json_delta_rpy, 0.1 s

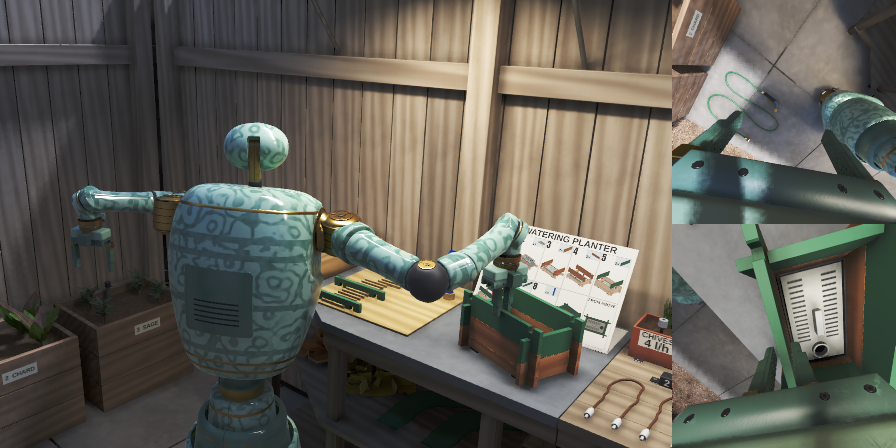R 135 -659 154, -1 -1 -100, 69 -72 0, 22. L 174 574 101, 0 0 -100, 0 -100 0, 110. Base. Camera -1385 -632 813, 92 25 -29, 27 -96 3

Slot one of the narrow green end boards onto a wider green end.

{"right": {"position": {"x": 2.8, "y": 4.0, "z": 12.4}, "rotation": {"roll": -0.1, "pitch": 0.0, "yaw": 0.3}}}
